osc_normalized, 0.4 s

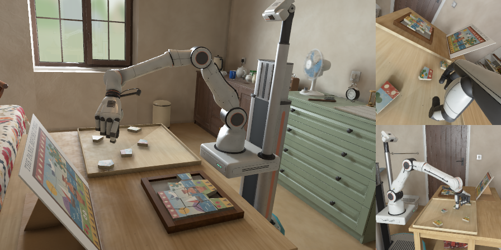R 672 -17 47, 1 1 -100, 36 93 1, 29, tips 23 32 155, 24 102 157, 8 62 106, -14 57 94, -30 56 85. Base. Camera 939 1238 529, -43 -86 -30, -90 43 7

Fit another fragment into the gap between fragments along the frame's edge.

[0.250, -0.577, -0.054, 0.025, 0.002, -0.178, 0.58, 0.000, 0.000, 0.000, 0.000, 0.000, 0.000, 0.000, 0.000, 0.000, 0.000, 0.000, 0.000, 0.000, 0.000, 0.000, 0.000, 0.000, 0.000]
